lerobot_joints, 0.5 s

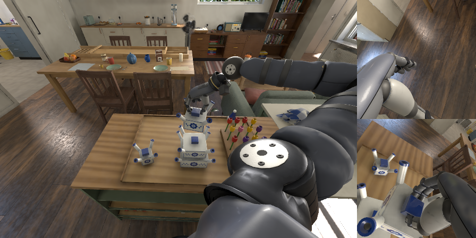R joints 58 113 -61 121 113 -48 -24, 371 -441 329, 0 -1 -100, 88 47 0, 30, tips 15 25 124, 25 69 125, 6 69 125, -10 43 56, -22 41 51. L joints 81 58 -48 110 69 -98 41, 534 295 454, 0 0 -100, -100 0 0, 96, tips 15 12 123, 21 -106 124, 4 -106 125, -13 -107 122, -28 -104 102. Torso joints 831. Base. Head -46 43. Camera 107 -59 708, 51 -52 -68, -72 -70 0
{"right_j1.pos": 57.8, "right_j2.pos": 113.2, "right_j3.pos": -61.3, "right_j4.pos": 120.7, "right_j5.pos": 113.4, "right_j6.pos": -47.9, "right_j7.pos": -24.0, "right_grip.pos": 31, "right_thumb_x.pos": 15.2, "right_thumb_y.pos": 24.5, "right_thumb_z.pos": 124.2, "right_index_x.pos": 24.5, "right_index_y.pos": 69.1, "right_index_z.pos": 125.1, "right_middle_x.pos": 6.4, "right_middle_y.pos": 69.4, "right_middle_z.pos": 125.1, "right_ring_x.pos": -9.7, "right_ring_y.pos": 43.2, "right_ring_z.pos": 55.8, "right_little_x.pos": -22.0, "right_little_y.pos": 41.3, "right_little_z.pos": 51.0, "left_j1.pos": 80.5, "left_j2.pos": 58.4, "left_j3.pos": -47.5, "left_j4.pos": 109.6, "left_j5.pos": 69.0, "left_j6.pos": -97.8, "left_j7.pos": 41.0, "left_grip.pos": 100, "left_thumb_x.pos": 15.1, "left_thumb_y.pos": 12.0, "left_thumb_z.pos": 123.1, "left_index_x.pos": 21.1, "left_index_y.pos": -105.7, "left_index_z.pos": 124.2, "left_middle_x.pos": 4.0, "left_middle_y.pos": -106.2, "left_middle_z.pos": 125.3, "left_ring_x.pos": -12.5, "left_ring_y.pos": -106.9, "left_ring_z.pos": 121.5, "left_little_x.pos": -28.1, "left_little_y.pos": -104.4, "left_little_z.pos": 102.2, "t1.pos": 830.7, "forward.pos": 0.0, "left.pos": 0.0, "turn_left.pos": 0.0, "pan.pos": -45.8, "tilt.pos": 43.0}

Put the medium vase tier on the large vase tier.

{"right_j1.pos": 58.8, "right_j2.pos": 111.2, "right_j3.pos": -75.4, "right_j4.pos": 120.9, "right_j5.pos": 118.8, "right_j6.pos": -42.1, "right_j7.pos": -46.5, "right_grip.pos": 15, "right_thumb_x.pos": 19.1, "right_thumb_y.pos": 61.4, "right_thumb_z.pos": 109.0, "right_index_x.pos": 21.7, "right_index_y.pos": 49.5, "right_index_z.pos": 119.1, "right_middle_x.pos": 5.4, "right_middle_y.pos": 51.3, "right_middle_z.pos": 117.4, "right_ring_x.pos": -9.8, "right_ring_y.pos": 43.4, "right_ring_z.pos": 55.6, "right_little_x.pos": -21.4, "right_little_y.pos": 40.5, "right_little_z.pos": 51.7, "left_j1.pos": 80.4, "left_j2.pos": 58.6, "left_j3.pos": -47.5, "left_j4.pos": 109.8, "left_j5.pos": 69.1, "left_j6.pos": -97.7, "left_j7.pos": 41.0, "left_grip.pos": 100, "left_thumb_x.pos": 15.1, "left_thumb_y.pos": 12.0, "left_thumb_z.pos": 123.1, "left_index_x.pos": 21.1, "left_index_y.pos": -105.7, "left_index_z.pos": 124.2, "left_middle_x.pos": 4.0, "left_middle_y.pos": -106.2, "left_middle_z.pos": 125.3, "left_ring_x.pos": -12.5, "left_ring_y.pos": -106.9, "left_ring_z.pos": 121.5, "left_little_x.pos": -28.1, "left_little_y.pos": -104.4, "left_little_z.pos": 102.2, "t1.pos": 830.9, "forward.pos": 0.0, "left.pos": 0.0, "turn_left.pos": 0.0, "pan.pos": -45.7, "tilt.pos": 43.0}
